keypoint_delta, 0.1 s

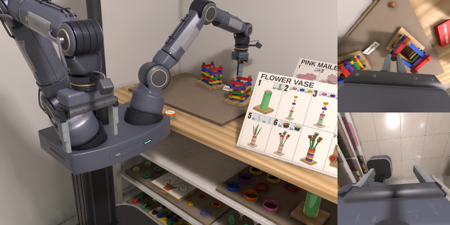R -174 338 646, 0 100 0, -71 0 -70, 110. L 363 461 1589, 1 100 1, 2 0 -100, 15. Base. Camera 1426, 0 39 92, 100 0 0

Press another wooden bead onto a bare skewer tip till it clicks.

R501500501499500499499499499 L501513499497501514498501485 B500500500
